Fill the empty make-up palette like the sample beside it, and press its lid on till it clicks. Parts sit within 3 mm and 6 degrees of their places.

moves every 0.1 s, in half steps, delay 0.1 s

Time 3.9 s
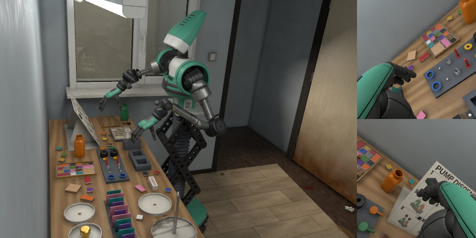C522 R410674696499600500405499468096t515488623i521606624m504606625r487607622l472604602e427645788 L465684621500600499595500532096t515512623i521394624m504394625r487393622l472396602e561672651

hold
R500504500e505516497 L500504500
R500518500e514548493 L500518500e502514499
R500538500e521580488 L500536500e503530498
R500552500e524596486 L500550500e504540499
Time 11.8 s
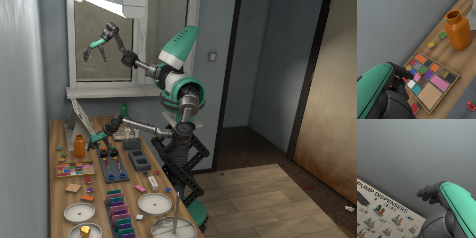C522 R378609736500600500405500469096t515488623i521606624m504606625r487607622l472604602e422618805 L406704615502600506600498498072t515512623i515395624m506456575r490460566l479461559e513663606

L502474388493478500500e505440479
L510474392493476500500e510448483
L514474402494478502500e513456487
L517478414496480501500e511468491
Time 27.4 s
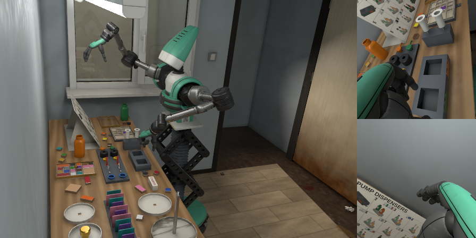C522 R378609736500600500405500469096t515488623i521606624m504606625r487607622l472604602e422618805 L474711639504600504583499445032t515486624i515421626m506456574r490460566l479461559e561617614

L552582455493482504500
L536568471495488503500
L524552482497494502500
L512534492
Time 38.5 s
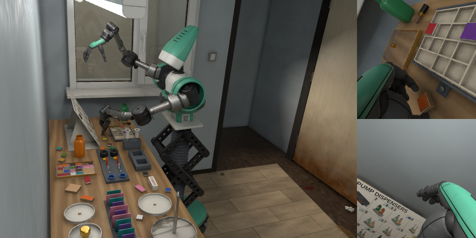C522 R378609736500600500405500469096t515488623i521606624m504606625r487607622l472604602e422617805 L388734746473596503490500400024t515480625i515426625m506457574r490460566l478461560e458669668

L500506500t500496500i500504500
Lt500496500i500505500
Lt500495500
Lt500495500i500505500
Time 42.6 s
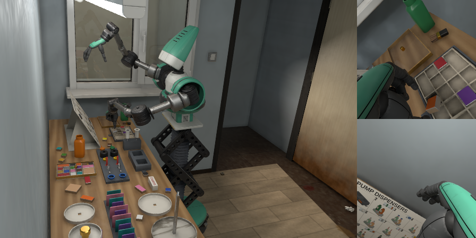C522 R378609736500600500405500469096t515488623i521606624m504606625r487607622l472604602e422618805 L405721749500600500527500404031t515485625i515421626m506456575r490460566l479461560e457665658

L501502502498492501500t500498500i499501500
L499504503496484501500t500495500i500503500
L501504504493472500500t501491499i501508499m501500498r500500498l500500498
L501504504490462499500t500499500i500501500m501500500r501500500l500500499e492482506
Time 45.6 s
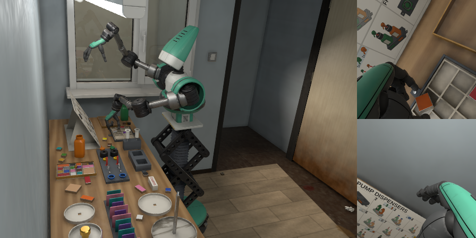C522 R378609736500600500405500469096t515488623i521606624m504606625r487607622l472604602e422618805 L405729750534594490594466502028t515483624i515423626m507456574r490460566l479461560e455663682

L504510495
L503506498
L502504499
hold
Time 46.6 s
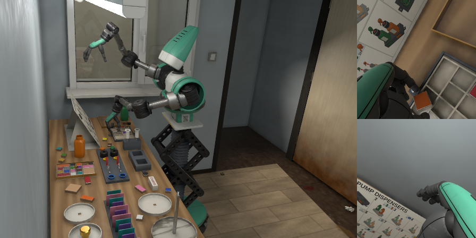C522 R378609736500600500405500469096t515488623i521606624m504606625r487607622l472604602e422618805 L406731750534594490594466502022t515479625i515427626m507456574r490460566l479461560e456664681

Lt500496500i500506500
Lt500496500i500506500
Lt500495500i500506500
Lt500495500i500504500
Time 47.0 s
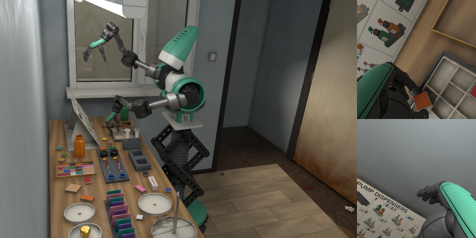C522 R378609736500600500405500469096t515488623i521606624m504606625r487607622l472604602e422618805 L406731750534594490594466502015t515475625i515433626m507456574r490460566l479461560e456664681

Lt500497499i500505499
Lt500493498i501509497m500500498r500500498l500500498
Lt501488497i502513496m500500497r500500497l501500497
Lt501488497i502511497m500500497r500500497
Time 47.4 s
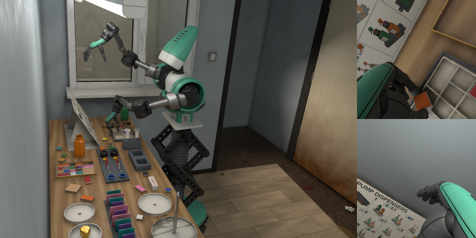C522 R378609736500600500405500469096t515488623i521606624m504606625r487607622l472604602e422618805 L406731750534594490594466502013t515474625i515435626m507456573r490460565l478461559e456664681

Lt501487497i502512497m500500497r500500497l501499497
Lm500500497r500500497
Lm500500497r500500497l500500498
Lm500500497r500500497l500500498
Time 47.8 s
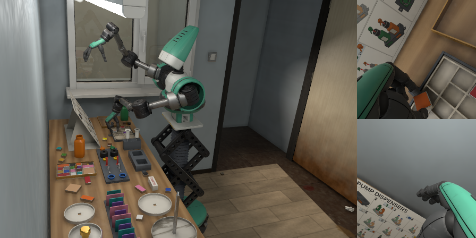C522 R378609736500600500405500469096t515488623i521606624m504606625r487607622l472604602e422618805 L406731750534594490594466502013t515474624i515436626m507456569r490460561l479460555e456664681

hold
L500496500m500500497r500499497l500499498
L503484501
L506470501500504500500m500500497l500499498
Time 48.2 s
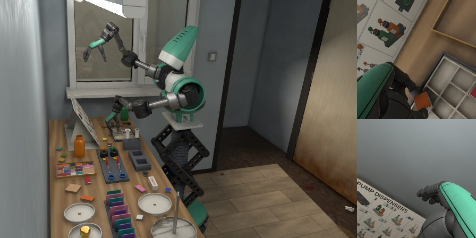C522 R378609736500600500405500469096t515488623i521606624m504606625r487607622l472604602e422618805 L406730750534594490594466502013t515474624i515436626m507456566r490459558l479460553e455664681

L511466502508516502500
L517470503516530502500m500499498r499499499l500499499
L525476505521542503500e499500438
L529478507524550500500
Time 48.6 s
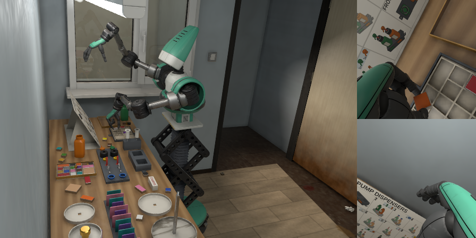C522 R378609736500600500405500469096t515488623i521606624m504606625r487607622l472604602e422618805 L408724750531595491594468487013t515474624i515436626m507455563r490459557l478459551e455663673

L533484509526554499500r500498499
L536490510527554497500
L537496512527552494500
L536500510527552489500
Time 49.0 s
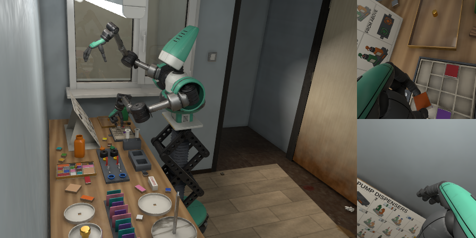C522 R378609736500600500405500469096t515488623i521606624m504606625r487607622l472604602e422618805 L414722752529596497582473449013t515474624i515436626m507455563r490457556l478458551e457666663

L534502511525554488500
L531506510523552487500
L527508511520548487500
L524512508517542486500e501504512
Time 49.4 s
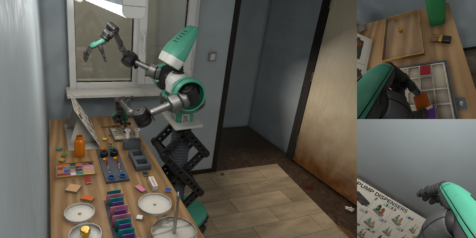C522 R378609736500600500405500469096t515488623i521606624m504606625r487607622l472604602e422618805 L421722754536593500556479420013t515474624i515436626m507455563r490457556l478458551e459670662

L519510507512532489500e493492512
L509510503509522492500e493492512
L507512503505512497500
L503512501502506499500
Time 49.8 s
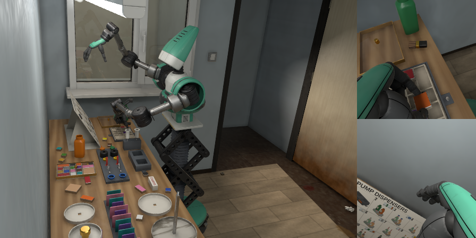C522 R378609736500600500405500469096t515488623i521606624m504606625r487607622l472604602e422618805 L424725756543590500537482409013t515474624i515436626m507455563r490457556l478458551e458669664

L503508501500502500500
hold
hold
hold
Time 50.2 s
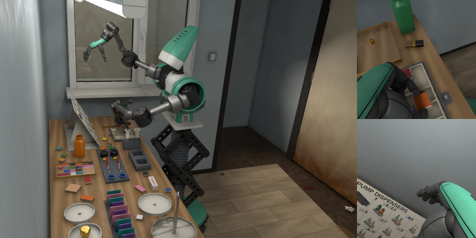C522 R378609736500600500405500469096t515488623i521606624m504606625r487607622l472604602e422618805 L425726756543590499535482408013t515474624i515436626m507455563r490457556l478458551e458670665

L520506491498498501500
L537510483
L533510485499500503500
hold
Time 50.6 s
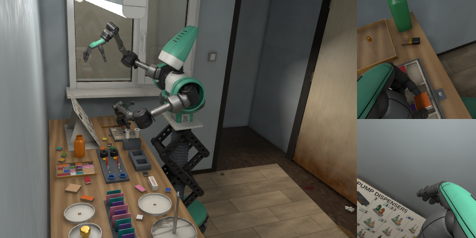C522 R378609736500600500405500469096t515488623i521606624m504606625r487607622l472604602e422618805 L430728753542591499536482409013t515474624i515436626m507455563r490457556l478458551e460671660

hold
hold
hold
L499508498
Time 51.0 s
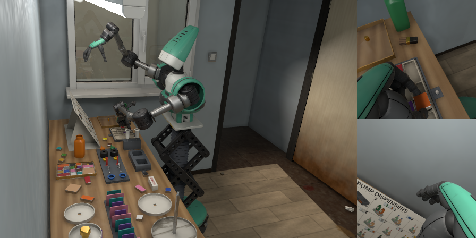C522 R378609736500600500405500469096t515488623i521606624m504606625r487607622l472604602e422618805 L430728753542591499536482408013t515474624i515436626m507455563r490457556l478458551e460671660

L499516498
L499518498
L498512501
L498508501
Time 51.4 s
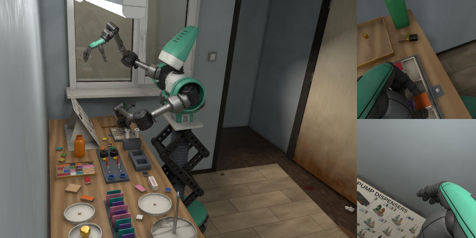C522 R378609736500600500405500469096t515488623i521606624m504606625r487607622l472604602e422618805 L429731753542591499536482408013t515474624i515436626m507455563r490457556l478458551e461672660

hold
L497502502
L493500504
L494500502503500501500
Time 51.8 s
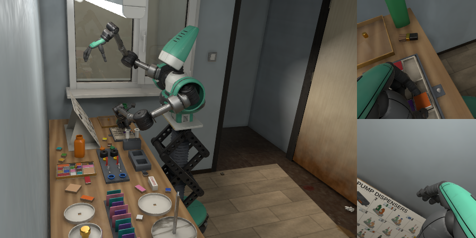C522 R378609736500600500405500469096t515488623i521606624m504606625r487607622l472604602e422618805 L429732754542591499536482408013t515474625i515436626m507455563r490457556l478458551e461673661

L497500499508498504500
L501502497513498505500
L504502495516500506500
L502500496512500504500
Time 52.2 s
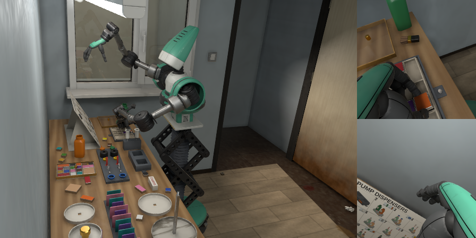C522 R378609736500600500405500469096t515488623i521606624m504606625r487607622l472604602e422618805 L429732753539592506537490408014t515474625i515437626m507455563r490457556l478458551e463675658

hold
hold
hold
hold
L500500500t501493499i501505499
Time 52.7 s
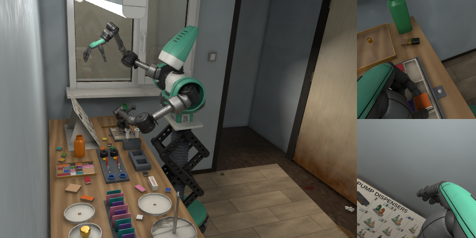C522 R378609736500600500405500469096t515488623i521606624m504606625r487607622l472604602e422618805 L429732753539592508537492407014t515475625i516436626m507455563r490457556l478458551e463676657

L500502500t500501500i500501500
Li500499500
Lt500502500i500499500
L500498500t500502500i500498500
L500492500t500502500i500497500
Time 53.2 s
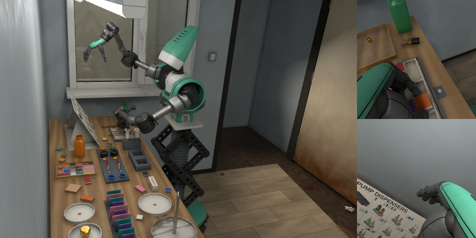C522 R378609736500600500405500469096t515488623i521606624m504606625r487607622l472604602e422618805 L429732753539592508537492407017t515477625i516434626m507455563r490457556l478458551e463676657

L501478497t500507500i500491500m500501504r500502503l501502502
L502462492500496500500t500509500i500488500m500500506r500503504l501502503
L504446466498486501500t500506500m500500506r500502507l500502505
L508434437498476501500m499500506l500501504e514468416
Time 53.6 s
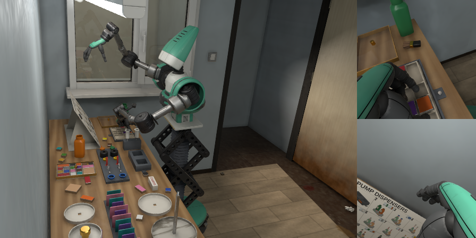C522 R378609736500600500405500469096t515488623i521606624m504606625r487607622l472604602e422618805 L429725751538592509540492409030t515485625i515423626m507455568r490460560l479460554e463674653

L510424407498466504500m499501505r500501503e532460390
L512420393498460504500r500500502l501500502e548458381
L513420383498456504500m500501502r500500502e563458383
L515422382498456501500r500500502l500500502e573456393
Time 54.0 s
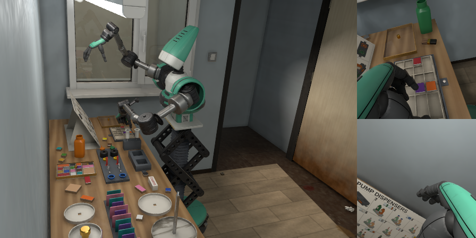C522 R378609736500600500405500469096t515488623i521606624m504606625r487607622l472604602e422618805 L431710731531593517563493423031t515485625i515421626m506456573r490460564l479461558e472665630

L514428377498454501500r500500502l500500502
L515438375496454501500
L519458367496454501500
L522474365497454502500
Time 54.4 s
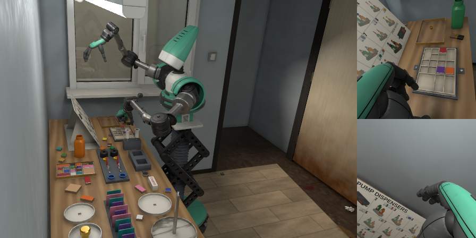C522 R378609736500600500405500469096t515488623i521606624m504606625r487607622l472604602e422618805 L433697706523594525584494446031t515485625i515421626m506457574r490460566l478461560e491657611

L524490361497454502500
L526498360497454502500
L527504361496456501500
L528508363496456501500
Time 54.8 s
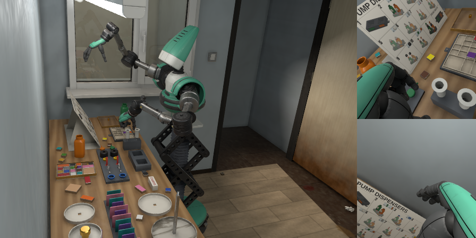C522 R378609736500600500405500469096t515488623i521606624m504606625r487607622l472604602e422618805 L438696678512595528597495476031t515485625i515421626m506457574r490460566l478461560e519648601

L528508363496454501500
L528508363494454502500
L530508362494454502500
L531510363494454499500e589450525
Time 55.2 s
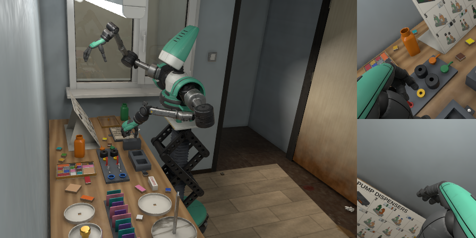C522 R378609736500600500405500469096t515488623i521606624m504606625r487607622l472604602e422618805 L443698651502596528600496507031t515485625i515421626m506457574r490460566l478461560e542635603

L531510363494454499500
L532510365494454499500
L534512364494454499500
L534514364494454499500
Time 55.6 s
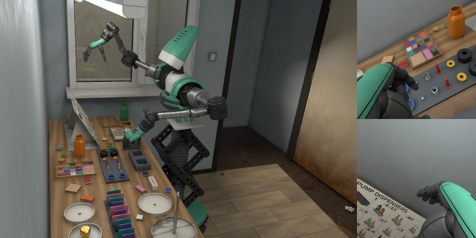C522 R378609736500600500405500469096t515488623i521606624m504606625r487607622l472604602e422618805 L449700623494597524592497538031t515485625i515421626m506457574r490460566l478461560e555627608

L535514366494454499500
L535516366494454499500
L536518367494454499500e513500508
L536520367493454497500e504508502
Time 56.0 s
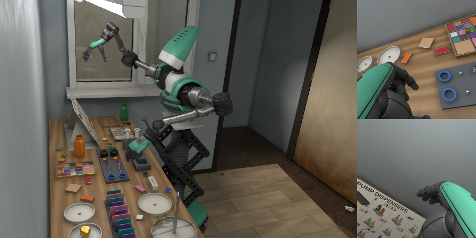C522 R378609736500600500405500469096t515488623i521606624m504606625r487607622l472604602e422618805 L456703596487598518576498565031t515485625i515421626m506457574r490460566l478461560e560625611

L536520367495452496500e498510497
L536520367495452496500e486510490
L536522367495452496500e481514486
L537526369495454496500e474520483
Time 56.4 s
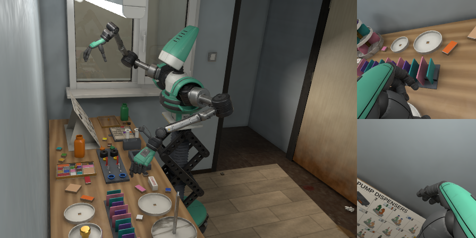C522 R378609736499600500405500469096t515488623i521606624m504606625r487607622l472604602e422617805 L463707569485598511551498586031t515485625i515421626m506457574r490460566l478461560e558627610

L537528369495452496500
L537528372495452496500
L531528385497458495500
L526528403497464495500
